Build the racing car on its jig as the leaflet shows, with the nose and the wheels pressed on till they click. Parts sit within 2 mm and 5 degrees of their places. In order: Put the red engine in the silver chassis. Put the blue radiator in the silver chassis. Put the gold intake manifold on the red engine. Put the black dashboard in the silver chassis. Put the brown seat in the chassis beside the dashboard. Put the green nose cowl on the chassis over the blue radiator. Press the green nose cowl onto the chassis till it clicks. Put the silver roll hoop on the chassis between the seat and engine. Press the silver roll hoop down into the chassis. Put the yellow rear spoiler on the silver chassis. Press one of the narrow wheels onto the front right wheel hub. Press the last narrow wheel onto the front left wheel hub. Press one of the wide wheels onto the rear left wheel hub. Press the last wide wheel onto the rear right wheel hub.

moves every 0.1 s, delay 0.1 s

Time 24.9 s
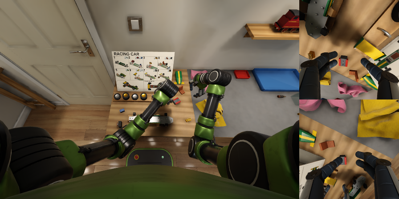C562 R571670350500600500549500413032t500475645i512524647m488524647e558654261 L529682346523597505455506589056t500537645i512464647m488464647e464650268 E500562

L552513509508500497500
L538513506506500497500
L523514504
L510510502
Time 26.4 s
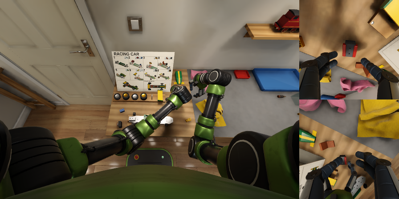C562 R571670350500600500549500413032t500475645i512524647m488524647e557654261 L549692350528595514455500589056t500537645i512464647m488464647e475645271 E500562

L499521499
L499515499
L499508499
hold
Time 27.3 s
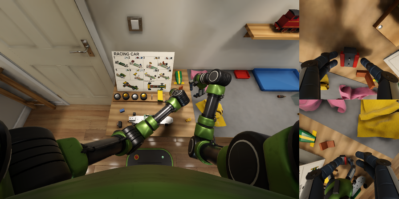C562 R571670350500600500549500413032t500475645i512524647m488524647e557654261 L549700350528595514455500589053t500536645i512466647m488466647e475645271 E500562

Lt500495500i500505500m500506500
Lt500495500i500506500m500506500
Lt500495500i500506500m500506500
Lt500495500i500506500m500506500
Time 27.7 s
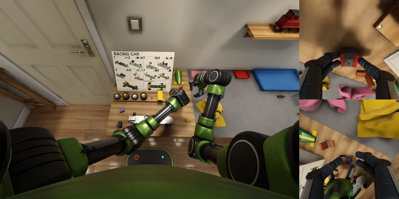C562 R571670350500600500549500413032t500475645i512524647m488524647e557654261 L549700350528595514455500589041t500530645i512472647m488472647e475645271 E500562

Lt500499500i500501500m500502500
Lt500493498i500505498m500505498
Lt500487496i500509497m500509497
L499498500t500484495i500512496m500512496
L498488499
L496475498500502500500i500512497m500513497
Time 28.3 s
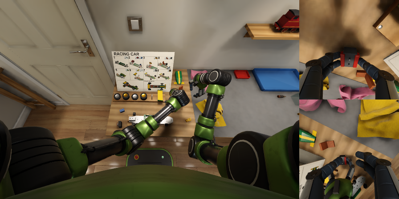C562 R571670350500600500549500413032t500475645i512524647m488524647e557654261 L549700350528595514455500589037t500528645i512474647m488474647e475645271 E500562

L490460494500504500500
L482452490500507500500
L467455482500509500500
L453465475500511500500
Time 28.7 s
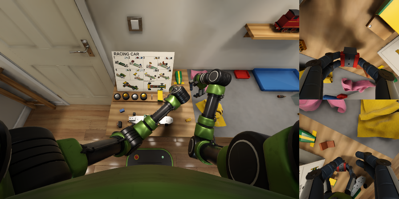C562 R571670350500600500549500413032t500475645i512524647m488524647e557654261 L546688348528595513459500591037t500528645i512474646m488474647e472647269 E500562

L443477469500512500500
L438486466500512500500
L437493465500512500500
L437497466500513500500
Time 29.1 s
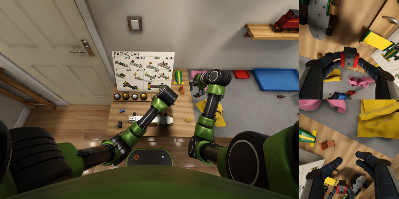C562 R571670350500600500549500413032t500475645i512524647m488524647e558654261 L528679339530595509472500596037t500528645i512474646m488474647e457653259 E500562

L437499466500513500500
L437501466500513500500
L437502466500512501500
L440503467500511501500
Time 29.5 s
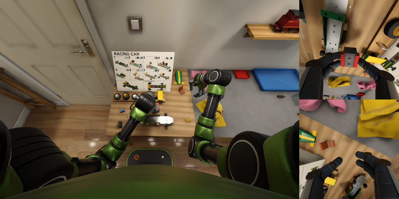C562 R571670350500600500549500413032t500475645i512524647m488524647e558654261 L505678327531595504488500599037t500528645i512474646m488474647e441656243 E500562

L446507470500509500500
L455512475499507500500
L470518482499505500500
L483521490500504501500
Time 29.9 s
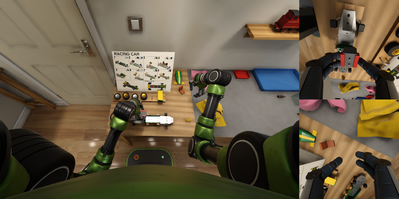C562 R571670350500600500549500413032t500475645i512524647m488524647e558654261 L485680317531595500500500600037t500528645i512474646m488474647e433653224 E500562

L493516495
hold
hold
hold
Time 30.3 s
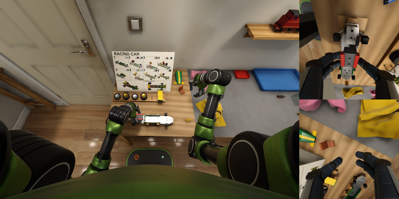C562 R571670350500600500549500413032t500475645i512524647m488524647e558654261 L481686314531595499503500600037t500528645i512474646m488474647e432652219 E500562

L500501499500500499500
L501503500
L501510500
L500515500500500499500
L500513499
